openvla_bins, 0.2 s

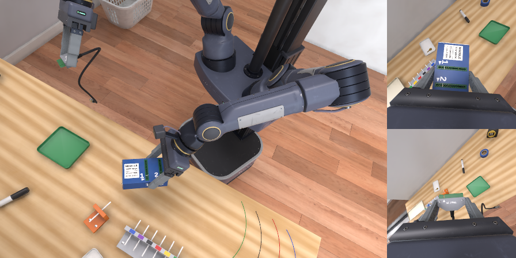R -295 -170 589, -31 89 34, -55 -46 70, 65. L -114 116 686, -67 59 45, -19 -73 66, 78. Camera 853, 11 -52 -85

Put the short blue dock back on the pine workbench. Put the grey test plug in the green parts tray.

110 129 135 140 102 124 107 135 139 135 135 117 109 157
